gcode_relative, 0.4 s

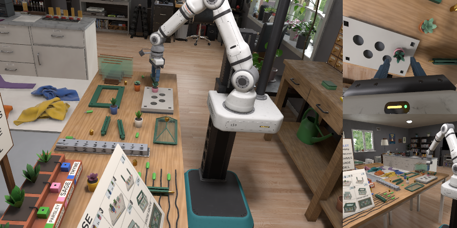R -175 -438 120, -1 -1 -100, -93 -36 1, 54. Base. Camera 1294 -432 733, -86 6 -50, 3 100 8

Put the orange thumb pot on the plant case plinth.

G91 G1 X-23.5 Y-45.7 Z22.2 A0.0 B-0.1 C-7.4 S54.4
